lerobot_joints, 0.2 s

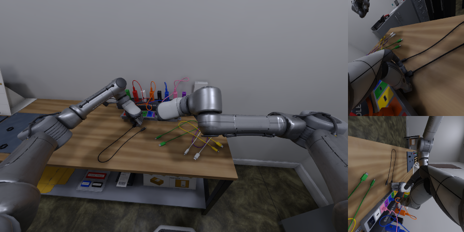R joints 66 42 -66 132 40 -51 -15, 549 79 186, 70 25 -67, -34 94 0, 15, tips 15 29 134, 17 73 135, 7 47 80, -11 43 71. L joints 53 47 -41 75 103 -95 -84, 648 274 3, 0 0 -100, 46 89 0, 3, tips 18 -37 121, 19 -65 123, 7 -47 78, -11 -44 69. Torso joints 652. Base. Head 4 42. Camera 139 7 557, 74 5 -68, 7 -100 0
{"right_j1.pos": 65.8, "right_j2.pos": 42.1, "right_j3.pos": -66.2, "right_j4.pos": 132.0, "right_j5.pos": 40.2, "right_j6.pos": -51.2, "right_j7.pos": -15.4, "right_grip.pos": 15, "right_thumb_x.pos": 15.0, "right_thumb_y.pos": 28.6, "right_thumb_z.pos": 133.9, "right_index_x.pos": 16.7, "right_index_y.pos": 73.4, "right_index_z.pos": 135.3, "right_middle_x.pos": 6.7, "right_middle_y.pos": 46.7, "right_middle_z.pos": 80.2, "right_ring_x.pos": -10.6, "right_ring_y.pos": 43.2, "right_ring_z.pos": 71.5, "left_j1.pos": 53.3, "left_j2.pos": 46.7, "left_j3.pos": -41.1, "left_j4.pos": 75.0, "left_j5.pos": 103.4, "left_j6.pos": -94.5, "left_j7.pos": -84.2, "left_grip.pos": 3, "left_thumb_x.pos": 17.6, "left_thumb_y.pos": -37.4, "left_thumb_z.pos": 121.4, "left_index_x.pos": 18.9, "left_index_y.pos": -65.5, "left_index_z.pos": 122.6, "left_middle_x.pos": 7.0, "left_middle_y.pos": -47.0, "left_middle_z.pos": 77.9, "left_ring_x.pos": -10.7, "left_ring_y.pos": -43.6, "left_ring_z.pos": 69.2, "t1.pos": 651.7, "forward.pos": 0.0, "left.pos": 0.0, "turn_left.pos": 0.0, "pan.pos": 4.2, "tilt.pos": 42.2}

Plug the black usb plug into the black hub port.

{"right_j1.pos": 65.9, "right_j2.pos": 42.1, "right_j3.pos": -66.2, "right_j4.pos": 132.1, "right_j5.pos": 40.2, "right_j6.pos": -51.2, "right_j7.pos": -15.4, "right_grip.pos": 15, "right_thumb_x.pos": 15.2, "right_thumb_y.pos": 27.8, "right_thumb_z.pos": 133.9, "right_index_x.pos": 16.2, "right_index_y.pos": 73.7, "right_index_z.pos": 135.3, "right_middle_x.pos": 6.8, "right_middle_y.pos": 46.6, "right_middle_z.pos": 80.4, "right_ring_x.pos": -10.6, "right_ring_y.pos": 43.2, "right_ring_z.pos": 71.6, "left_j1.pos": 53.3, "left_j2.pos": 46.9, "left_j3.pos": -40.9, "left_j4.pos": 75.5, "left_j5.pos": 103.6, "left_j6.pos": -94.6, "left_j7.pos": -83.8, "left_grip.pos": 0, "left_thumb_x.pos": 18.5, "left_thumb_y.pos": -51.8, "left_thumb_z.pos": 116.7, "left_index_x.pos": 20.8, "left_index_y.pos": -52.2, "left_index_z.pos": 117.0, "left_middle_x.pos": 7.0, "left_middle_y.pos": -47.0, "left_middle_z.pos": 74.9, "left_ring_x.pos": -10.7, "left_ring_y.pos": -43.7, "left_ring_z.pos": 66.2, "t1.pos": 651.8, "forward.pos": 0.0, "left.pos": 0.2, "turn_left.pos": 0.0, "pan.pos": 4.2, "tilt.pos": 42.2}
